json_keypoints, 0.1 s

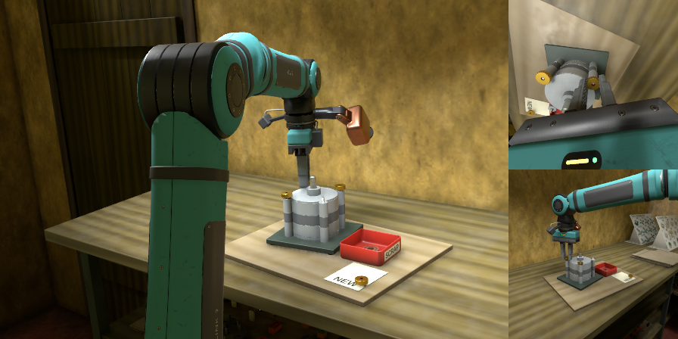R 762 182 126, 1 -1 -100, 93 36 1, 22. Camera -375 -445 509, 80 54 -26, 54 -84 -7
{"arm": {"points": [760.5, 182.4, 245.6, 742.2, 174.1, 125.4, 781.3, 189.0, 125.8]}}

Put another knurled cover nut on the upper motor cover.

{"arm": {"points": [760.8, 182.3, 245.3, 751.2, 185.3, 125.3, 770.2, 179.2, 125.3]}}
